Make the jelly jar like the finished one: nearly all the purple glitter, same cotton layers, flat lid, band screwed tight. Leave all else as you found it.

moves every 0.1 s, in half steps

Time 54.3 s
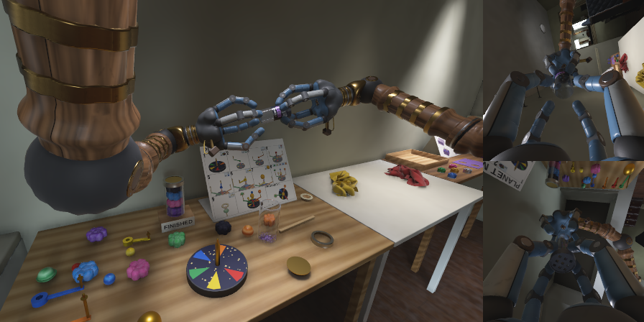C519 R533518422405526485498444417034t500473678i525500679m500527679r471500679e643523340 L511524419595473514530587461060t500540679i540500679m500460679r460500679e457522307

R552508506496502489500 L414532487498498519500i506500500e458486496
R567546513489506471500 L406544485495496531500e445482490
R572580516483510455500 L402552484492494541500
R573596518481514450500 L399554485493494545500
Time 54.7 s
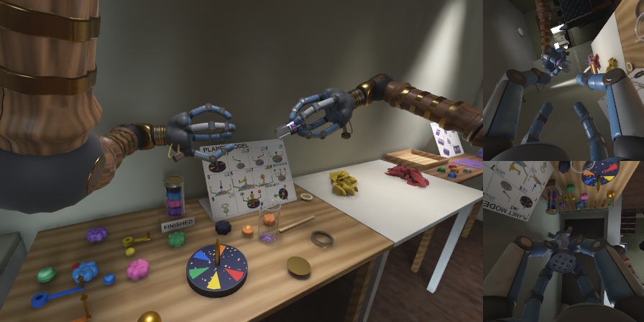C519 R548531426413547487478439424034t500473678i525500679m500527679r471500679e653518342 L487536416598499519509590458072t500546679i546500679m500454679r455500679e447520304

R573598518482516448500 L398554486492496547500
R575598519485518447500 L398554486490496546500e441472490
R574598521487520446500 L400554487490494546500e444472488
R573598518487522446500i479501489 L400554487492494547500e450474488
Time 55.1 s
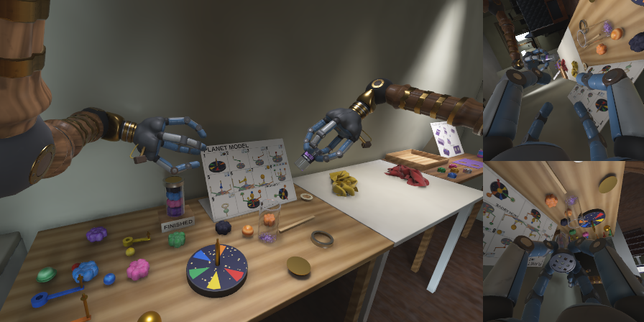C519 R564552430433573490449444435034t500473678i525500679m500527679r471500679e662511346 L467548414593529522484586452072t500546679i546500679m500454679r455500679e436515300

R573596518489522447500 L401554485493494545500e454476490
R575596519494524447500 L403554486493494545500e458476490
R575596519496526446500 L402554488492492547500e462476491
R573596518498528446500e487496527 L405554487492492547500e467476491
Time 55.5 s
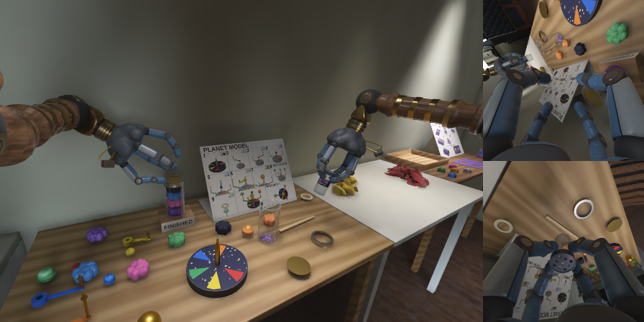C519 R584578436469595495417471453034t500473678i525500679m500527679r471500679e665507352 L441564411574563524457571445072t500546679i546500679m500454679r455500679e427510297

R569594518501528450500 L403556486492492547500
R560590514502524457500 L405556487490494546500
R548582511502518466500 L405556487490494546500
R524566505502510481500 L407558488492492547500
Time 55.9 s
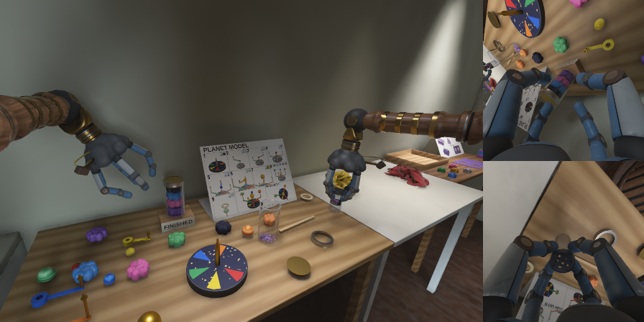C519 R597598439497600498405496468034t500473678i525500679m500527679r471500679e661508357 L419578409547586522439549438072t500546679i546500679m500454679r455500679e422506296

R505546498 L407558488492492547500e480484500
R499522497 L407556488492492547500e480484504
R497504497 L407556488492492547500e487488509
L411556488493494545500e493490515
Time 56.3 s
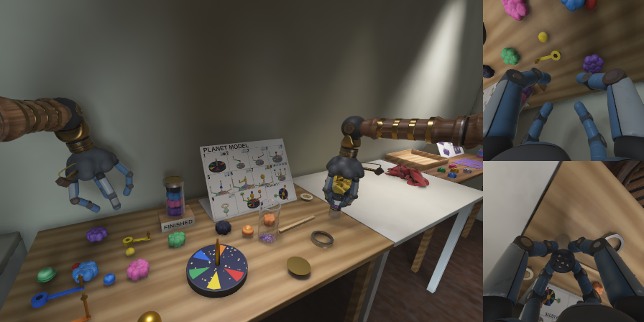C519 R597602439498600498405497468034t500473678i525500679m500527679r471500679e659509358 L396592406514597517430522432072t500546679i546500679m500454679r455500679e418503296

R499498497501500498500 L418550491494494541500
L442538493494494532500
R501500498 L465526495496496522500
L486512498
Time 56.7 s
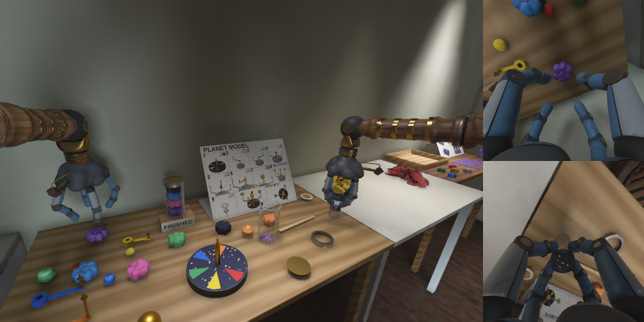C519 R597602439499600499405498468034t500473678i525500679m500527679r471500679e658509358 L383599405495599514429506430072t500546679i546500679m500454679r455500679e417502298

hold
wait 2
Ri480501490m500479489r522502489
hold
hold
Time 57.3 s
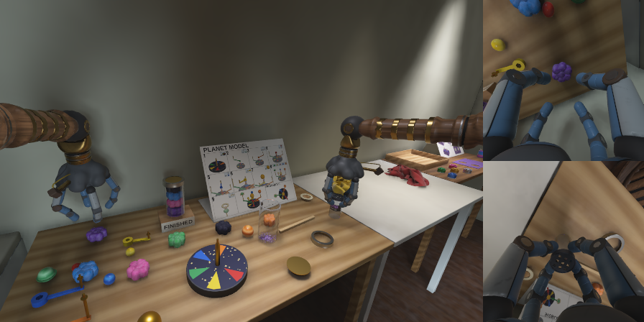C519 R597602439499600499405498468034t500473678i525500679m500527679r471500678e658509358 L383599405493599514429505429072t500546679i546500679m500454679r455500679e418502298

R502498501 L503498499
hold
hold
R502510496506500496500
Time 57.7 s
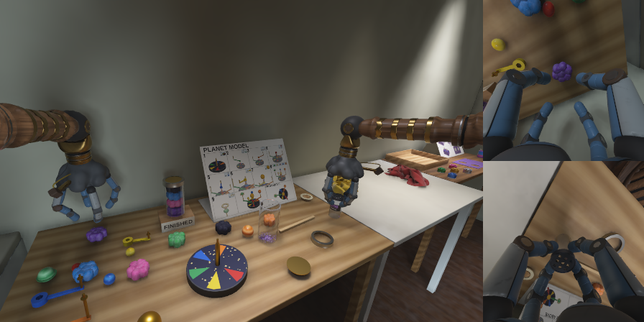C519 R597602440499600499405499468034t500473678i525500679m500527679r471500678e658509358 L383599405493599514429505429072t500546679i546500679m500454679r455500679e418502298

R501520494512500492500
R499524493
R500520496503500497500t500509496i484501493m499484492r516501493
R501512498t500503499i495500498m500494498r506500498
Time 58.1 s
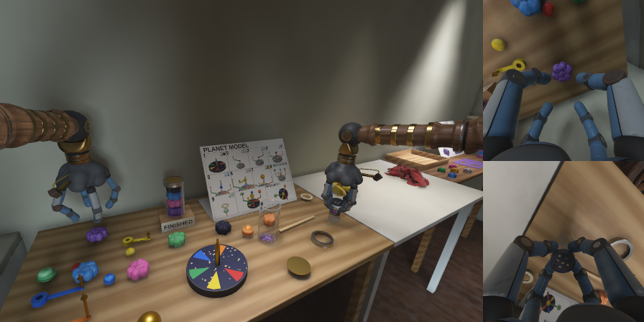C519 R597607439503600504405504468035t500473678i525500679m500527679r471500679e657510356 L383599405493599514429505429072t500546679i546500679m500454679r455500679e418502298

Rt500499500i501500500m500501500r499500500
Rt500499500m500501500
Rt500498499i501500499m500502499r499500499
Rt500498499i502500499m500502499r498500499
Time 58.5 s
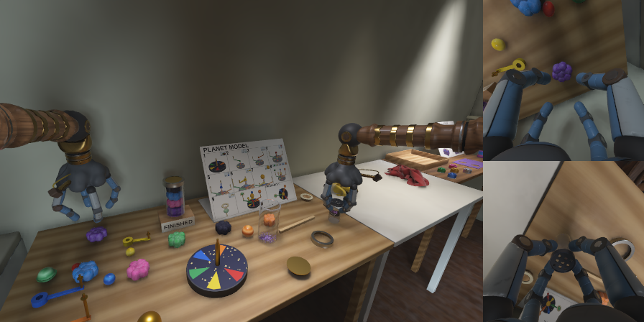C519 R597608439503600504405504468040t500470678i527500679m500529679r469500679e657510356 L383599405493599514429505429072t500546679i546500679m500454679r455500679e418502298

Rt500494500i507500500m500507500r495500500
Rt500490501i514500500m500511500r490500500
Rt500492501i511500500r492500500
hold
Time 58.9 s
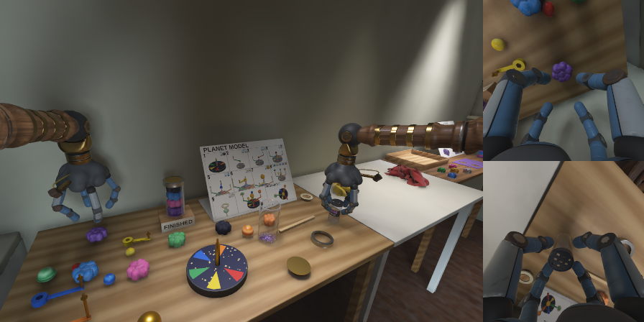C519 R597607439503600504405504468059t500461679i539500679m500539679r460500678e657510356 L383599405493599514429505429072t500546679i546500679m500454679r455500679e418502298

hold
Rt500499500
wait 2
R501474498 L502526496
R501448498t500496500i504500500m500503500r497500500 L503552497
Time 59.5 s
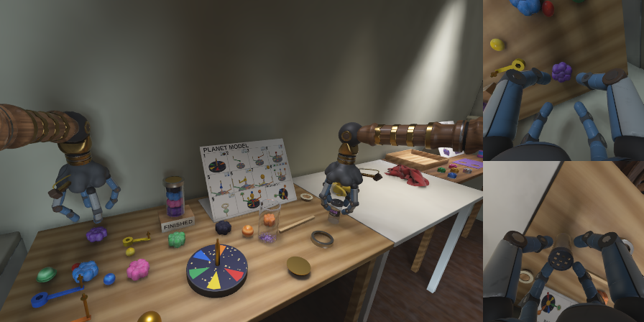C519 R597605439503600504405504468061t500460679i540500679m500541679r459500678e658510356 L383602405493599514429505429072t500546679i546500679m500454679r455500679e418503299

R500432500t500491500i509500500m500509500r491500500 L503566497
R499422497501500503500t500487500i514500500m500514500r486500500 L502566496
R493412492503500503500t500490500m500511500 L502558496
R487410490505500504500 L500542496t500497500i497500500m500502500r503500500
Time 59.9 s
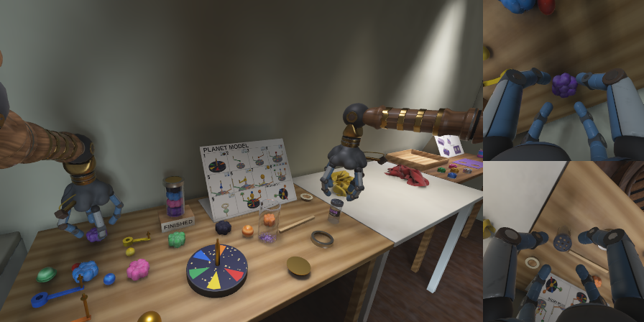C519 R596588439501600506405503468086t500447679i552500679m500552679r447500678e663507355 L384616405494599514429505429072t500546679i546500679m500454679r455500679e422504306

R487426490505498504500 L500520496t500494500i495500500m500504500r505500500
R489450491 L502504496i495500500m500504500
R494476493500500500500 Lt500494500i495500500m500504500r505500500
R499492497 Lt500494500i495500500m500504500r505500500
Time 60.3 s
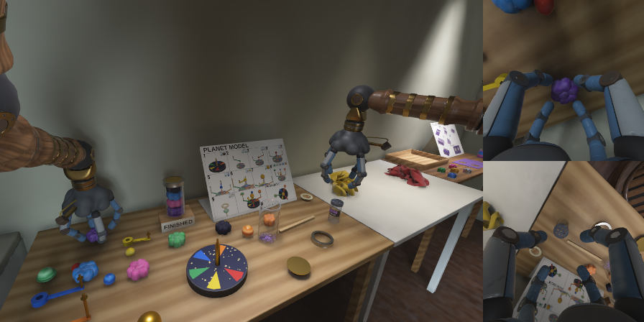C519 R594577437500600509405503468090t500445679i555500679m500555679r445500678e666505355 L383619405493599514429505429061t500540679i541500679m500458679r460500679e423504307

Lt500494500i495500500m500504500r505500500
Lt500500499i495500500m500504501r500500499
L501494498i498500499m500501500
L502470496t500495498i496500498m500504498r506500498e487494490
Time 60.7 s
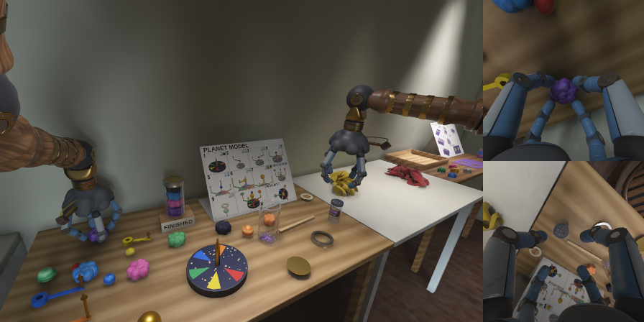C519 R594577437500600509405502468090t500445679i555500679m500555679r445500678e666505355 L383619405493599514429505429057t500537679i537500679m500461679r461500679e423504307

L505444498t500491498i491500496m500508496r511500497
L525426498t500489497i488500495m500512495r514500495
L553420500t500491497
L581426502m500511496
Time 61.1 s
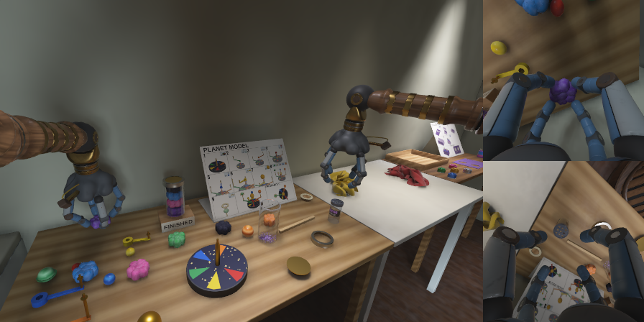C519 R594577437500600509405502468090t500445679i555500679m500555679r445500678e666505355 L389604405493599514429505429052t500534679i536500678m500463678r463500678e421506298

L602434503i488500496e513516477
L613438503
L615442504498500499500
L616446502
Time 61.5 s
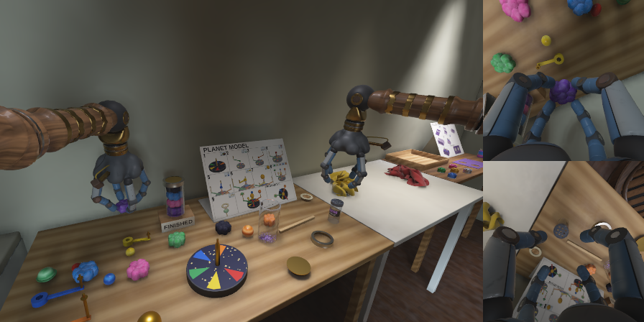C519 R594577437500600508405502468090t500445679i555500679m500555679r445500678e666505355 L413591406492599515429505429051t500534679i535500678m500463678r464500678e426511292

L618452501
L622460503e526514516
L625466505e525512522
L624470504
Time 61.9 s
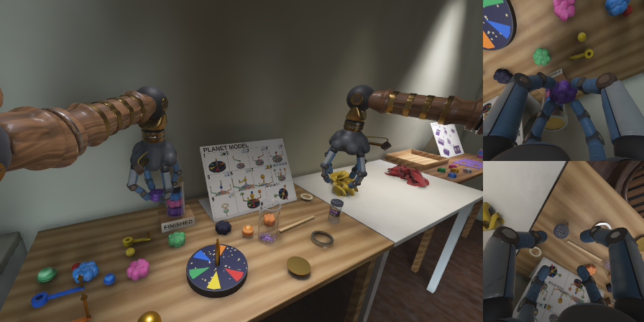C519 R594577437500600509405502468090t500445679i555500679m500555679r445500678e666505355 L439581407492599514430505429049t500533678i534500678m500464677r465500678e432515293

L624472502
L624474502
L626476503i491499496m500508497
L624480502
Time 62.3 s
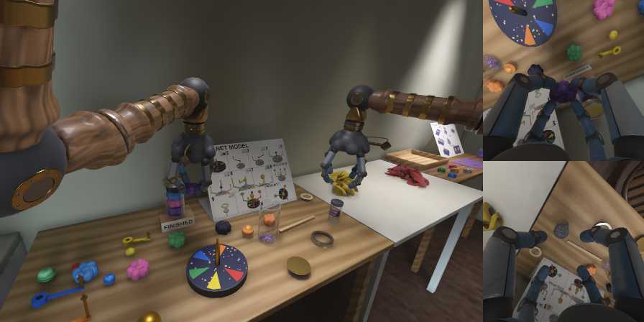C519 R594577438500600509405502468090t500445679i555500679m500555679r445500678e666505355 L467576408493599514430505429048t500532678i533500678m500465677r465500678e442518299

L624484502e539506544
L624490504e539504549
L624498504e544504549
L624506502e548502549
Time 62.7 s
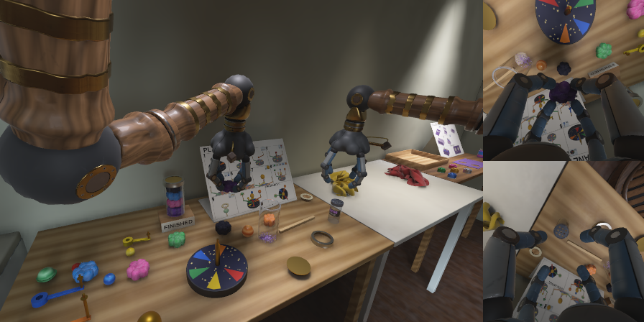C519 R594577438500600509405502468090t500445679i555500679m500555679r445500678e666506355 L495574409492599513430504429047t500532678i533500678m500465677r466500677e451520309

L623512501e548500549
L620516502e548498549
L611520503t500494497m501507498e547496546
L576524502e534496531
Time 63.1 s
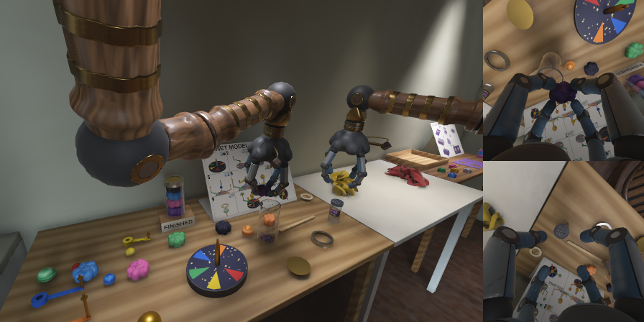C519 R594577438500600509405502468090t500445679i555500679m500555679r445500678e666506355 L522577410492599513430504429047t500531678i533500678m500465677r466500677e462519321

L538526500
L510514498
L499504497
L496498498
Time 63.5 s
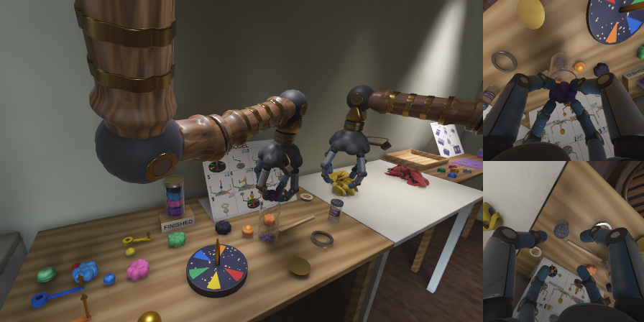C519 R594577438500600509405502468090t500445679i555500679m500555679r445500678e665506355 L528581411492599513430504429046t500531677i533500678m500465677r466499677e465519322

hold
hold
hold
hold
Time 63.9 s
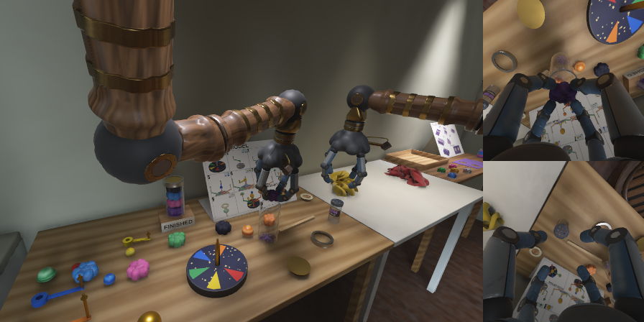C519 R594577438500600509405502468090t500445679i555500679m500555679r445500678e666506355 L528581411493599514429505429046t500531677i533500678m500465677r466499677e465520322

L495498496
hold
hold
hold
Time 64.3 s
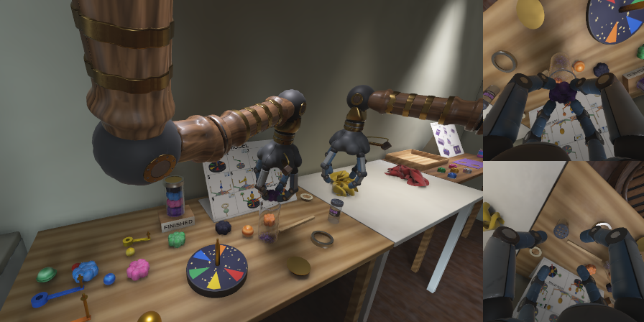C519 R594577438500600509405502468090t500445679i555500679m500555679r445500678e666506355 L527581410493599514429505429046t500531677i533500678m500465677r466499677e465520321

L499510497
L498520495
L498522495i491498497m500507498r510500497
L497520497t500496498i494499497m500505498r507500497
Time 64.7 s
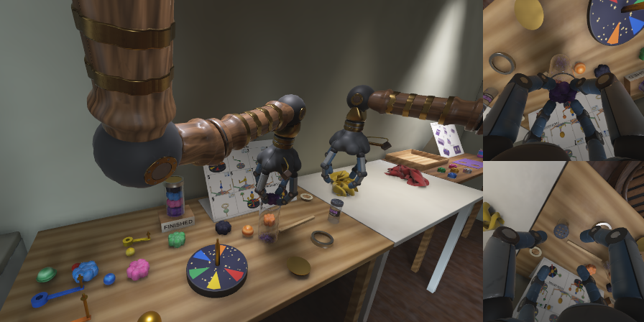C519 R594577438500600509405502468090t500445679i555500679m500555679r445500678e666506355 L527585410493599514429505429046t500531677i533499678m500465677r466499677e465520320

Lt500499499i498500499m500502499r502500499
Lt500501500i501500500m500500499r499500500
Lt500501500i501500500m500499500r499500500
Lt500502500i502500500m500498500r498500500
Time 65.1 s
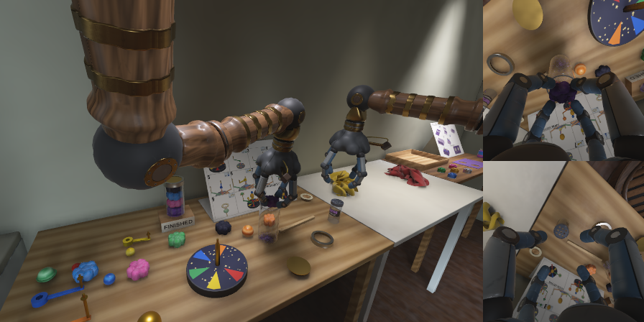C519 R594577438500600509405502468090t500445679i555500679m500555679r445500678e666506355 L527586410493599514429505429050t500533677i535500678m500463678r464499678e466521320

Lt500502500i502500500m500498500r498500500
Lt500507500i506500500m500494500r494501500
Lt500509501i508500501m500492501r492501501
Lt500508501
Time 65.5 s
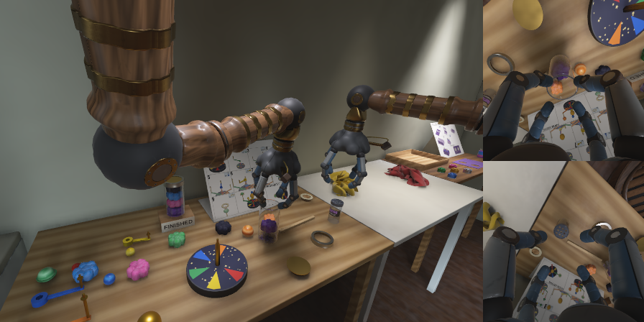C519 R594577438500600509405502468090t500445679i555500679m500555679r445500678e666506355 L527586410493599514429505429065t500541678i541500678m500456678r458500678e466521320

Lt500505501i505500501m500498501r497500501
hold
hold
hold
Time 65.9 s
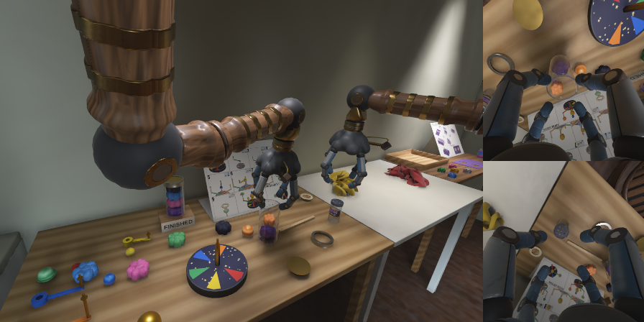C519 R594577438500600509405502468090t500445679i555500679m500555679r445500678e666506355 L527586410493599514429505429069t500544679i544500679m500455679r456500679e466521320

hold
hold
Lr499500500
hold
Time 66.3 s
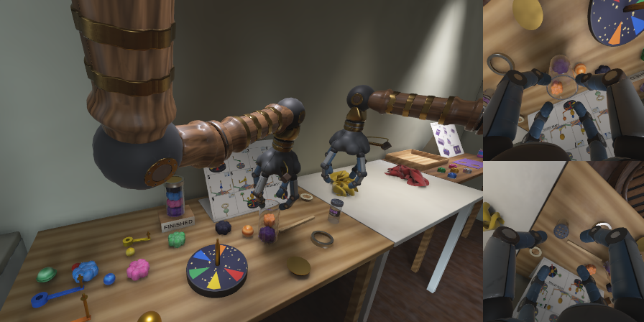C519 R594577438500600509405502468090t500445679i555500679m500555679r445500678e666506355 L527586410493599514429505429069t500544679i544500679m500456679r455500679e466521320

hold
hold
hold
hold
hold
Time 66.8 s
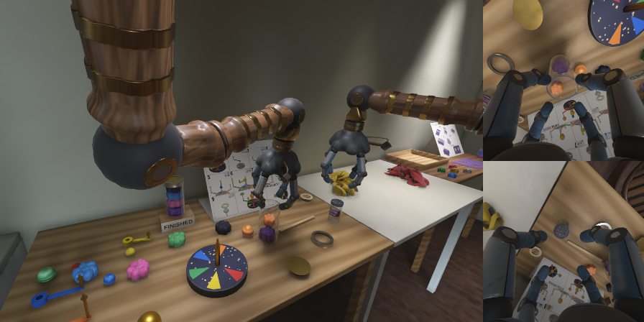C519 R594577438500600509405502468090t500445679i555500679m500555679r445500678e666506355 L527586410493599514429505429069t500544679i544500679m500456679r455500679e466521320

hold
L494478495t500502500i501500500m500499500r499500500
L483462490
L455478479499498497500t500501500e506520454
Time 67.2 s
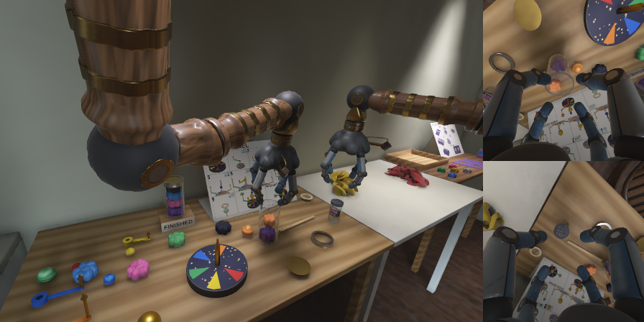C519 R594577438500600508405502468090t500445679i555500679m500555679r445500678e666506355 L524581409493599514429505429071t500546679i545500679m500455679r454500679e465521319

L427502467497496497500e536540411
L416514462496496498500e565544398
L416516462496496500500e582534408
L416518462496496500500e579524424
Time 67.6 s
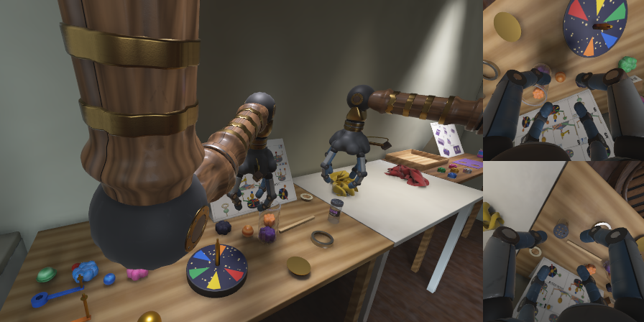C519 R594576437500600509405502468090t500445679i555500679m500555679r445500678e666505355 L507584401496599511431505427071t500546679i545500679m500455679r454500679e478530297

L411518459497496501500
L403520458497496503500
L397520455495494502500
L390520452496494500500
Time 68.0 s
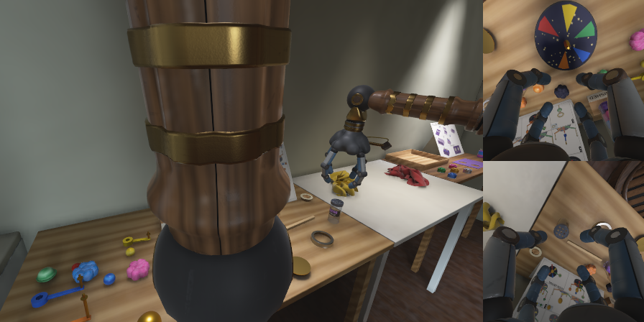C519 R594577438500600508405502468090t500445679i555500679m500555679r445500678e665506355 L485588392497600508434504425071t500546679i545500679m500455679r454500679e496532284

L383522448496496500500
L384524447494496499500
L383522448493494501500
L383522448493494501500
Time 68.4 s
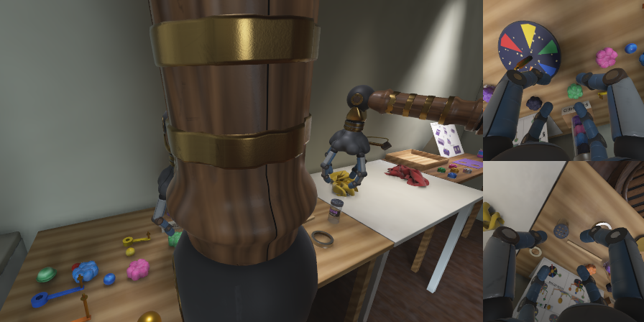C519 R594577438500600509405502468090t500445679i555500679m500555679r445500678e665506355 L463593383499600505436503423071t500546679i545500679m500455679r454500679e500532282

L385522449494494499500
L388520451495494497500
L399518456496496500500
L425512466497498501500
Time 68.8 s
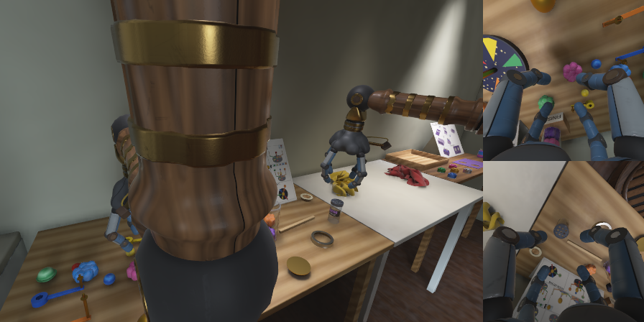C519 R594577438500600509405502468090t500445679i555500679m500555679r445500678e666506355 L437598372500600501439501421071t500546679i545500679m500455679r454500679e493532283

L454508476497498501500
L479502488
hold
hold
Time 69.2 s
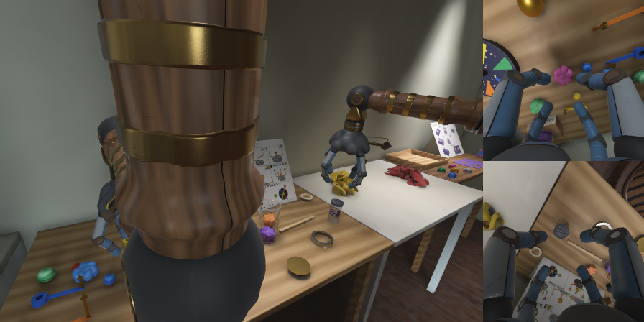C519 R594577438500600509405502468090t500445679i555500679m500555679r445500678e666506355 L432599370500600500440500420071t500546679i545500679m500455679r454500679e491532283

hold
hold
L501528498
L501556498
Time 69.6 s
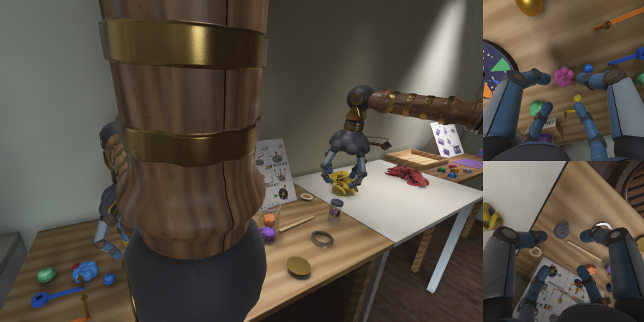C519 R594577437500600509405502468090t500445679i555500679m500555679r445500678e666506355 L433603370500600500440499420071t500546679i545500679m500455679r454500679e491532283

L499566497
L499566497
L500558496
L500544496
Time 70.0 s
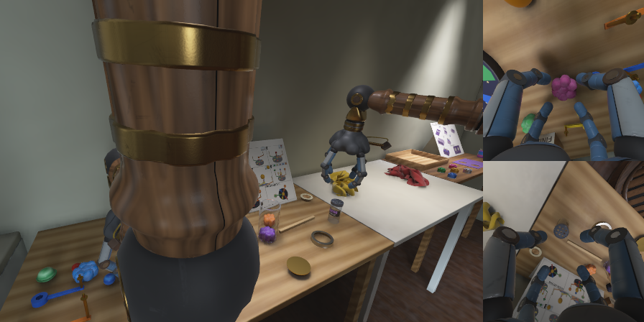C519 R594577438500600509405502468090t500445679i555500679m500555679r445500678e666506355 L433617369500600499440499420071t500546679i545500679m500455679r454500679e490532284

L499522497
L499506497
hold
Lt500498500i497500500m500503500r503500500
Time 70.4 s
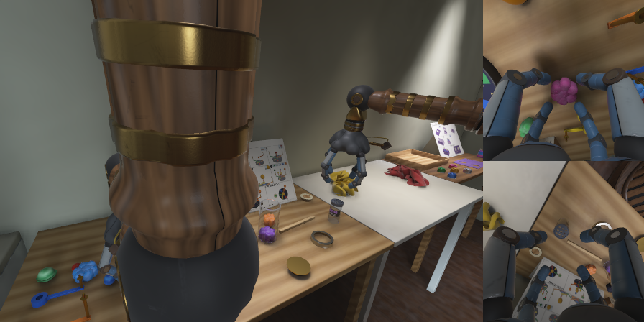C519 R594577438500600509405502468090t500445679i555500679m500555679r445500678e666506355 L433619369500600500440500420071t500546679i545500679m500455679r454500679e490532284

Lt500495500i495500500m500505500r506500500
L500498500i495500500
Lt500496500i495500500m500505500r506500500
Lt500496500i495500500m500505500r506500500
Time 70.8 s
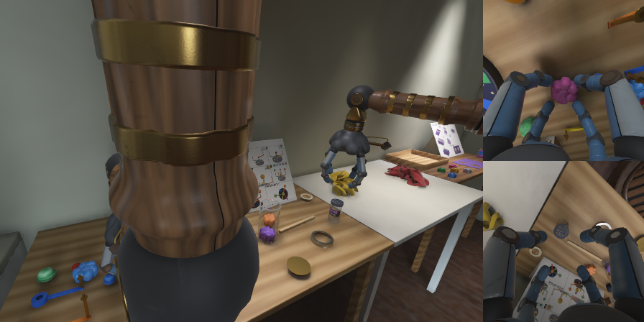C519 R594577438500600509405502468090t500445679i555500679m500555679r445500678e666506355 L433619370500600500440500420060t500540679i539500679m500460679r461500679e490532284

Lt500496500i495500500m500505500r506500500
Lt500496500i494500500m500505500r506500500
Lt500501500i499501499m500505500r501500499
Lt500497499i495501498m500504499r506500498
L499500497t500494497i491500496m500508496r510500495
Lt500490497i487499495m500511495r514500495
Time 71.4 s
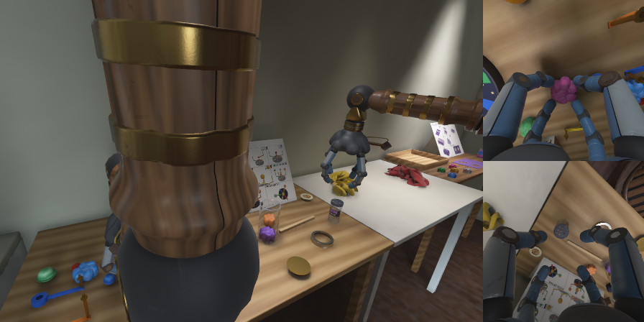C519 R594577438500600509405502468090t500445679i555500679m500555679r445500678e666506355 L433619370500600500440500420054t500538679i537500679m500465679r464500679e490532284

Lt500491497r513500495
Li488500495
hold
Lt500493497
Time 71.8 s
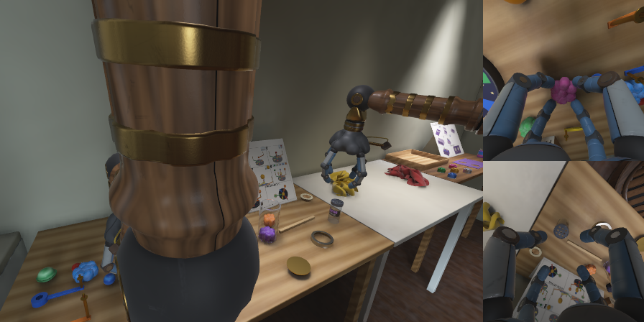C519 R594577438500600509405502468090t500445679i555500679m500555679r445500678e666506355 L433619370500600500440500420052t500537679i536500678m500465679r465500679e490532284

L499494497
L499472497
L504448502
L526436516
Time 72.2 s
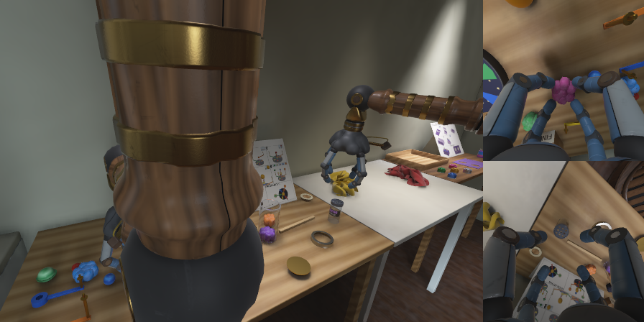C519 R594577438500600509405502468090t500445679i555500679m500555679r445500678e666506355 L433614370499600500440500420051t500536678i535500678m500466678r466500679e491532283

L549436533
L573448551498502499500
L592462564496504498500
L601468568
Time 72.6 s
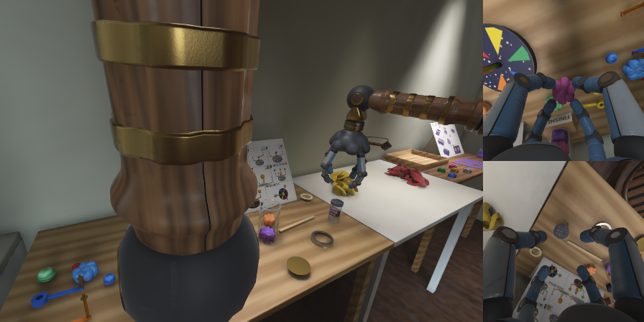C519 R594577437500600509405502468090t500445679i555500679m500555679r445500678e666506355 L448601381499600499439498421049t500536678i534500678m500466678r467500678e489532285

L602468565499502497500e450494528
L605468559i492500497
L607468554501504498500
L612466549
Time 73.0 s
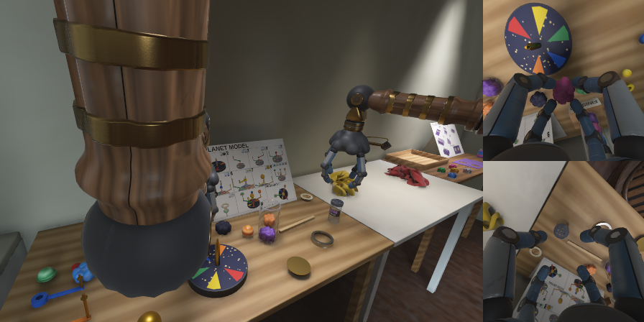C519 R594577438500600509405502468090t500445679i555500679m500555679r445500678e666505355 L472594395499600498437498422049t500535678i533500678m500467678r467500678e479530292

L611466546
L612466543502502496500
L614464539
L617464534503502497500e483478569
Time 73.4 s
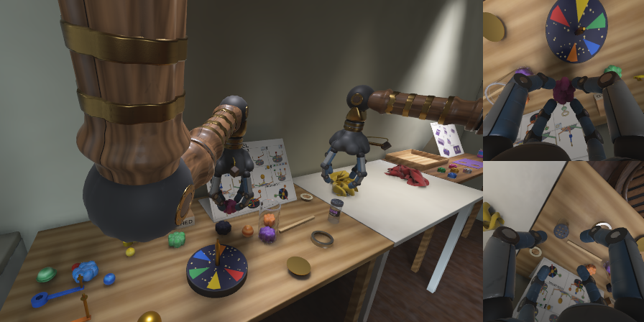C519 R594577438500600509405502468090t500445679i555500679m500555679r445500678e665505355 L497586405499600498436498423048t500535678i533500678m500467678r467500678e472527305

L617464527
L615466522501502498500
L608470519501504498500
L574488512
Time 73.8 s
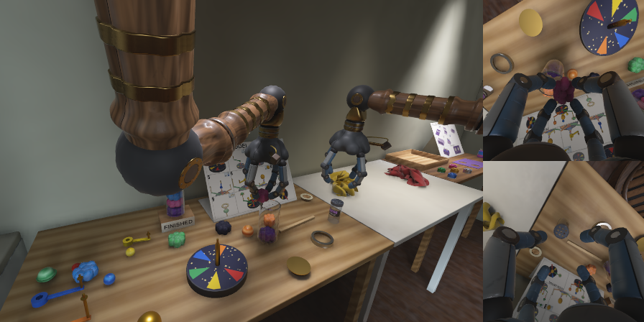C519 R594577438500600509405502468090t500445679i555500679m500555679r445500678e666505355 L520580410498600499435498424048t500535678i533500678m500467678r468500678e473522321

L538506504
L513508500
hold
hold
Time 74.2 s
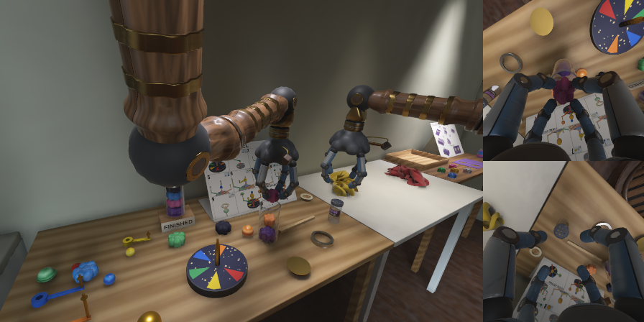C519 R594577438500600509405502468090t500445679i555500679m500555679r445500678e665505355 L528581411498600499435498424048t500535678i533500678m500467678r468500678e475521323

L498500499
L498500499501500498500
Lt500494498i493501498r508501497
hold
